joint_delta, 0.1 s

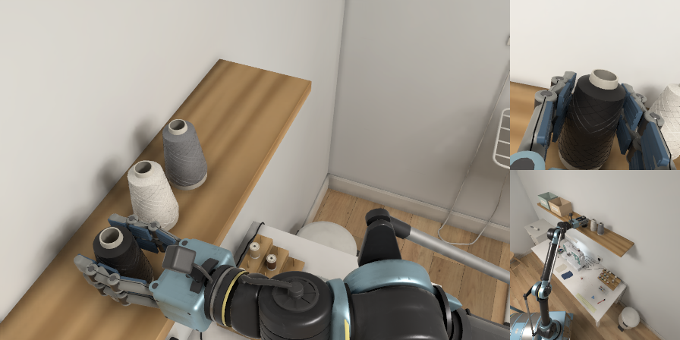R joints -72 26 53 -76 30 -103, 660 804 1495, 73 67 -13, 68 -73 0, 54. Camera 264 739 2023, 64 -21 -74, -35 -94 -4

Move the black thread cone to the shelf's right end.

R500503496500500500485
